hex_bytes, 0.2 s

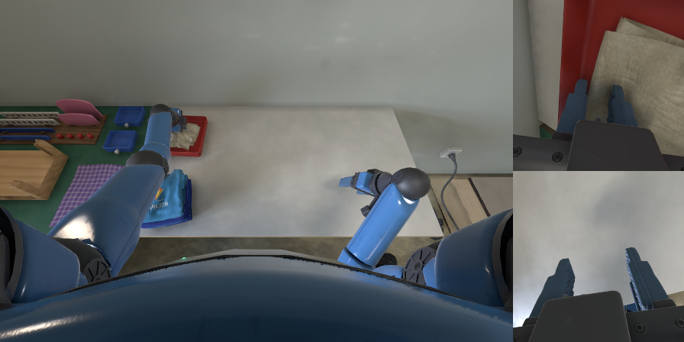R 322 654 287, -17 91 37, 92 28 -27, 60. L -350 781 665, 0 85 52, -4 52 -85, 26. Base. Camera 813, 0 88 47, 100 0 0

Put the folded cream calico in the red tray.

8008008008008008005C77FE7BE7BF7E28027FFB7E800800800
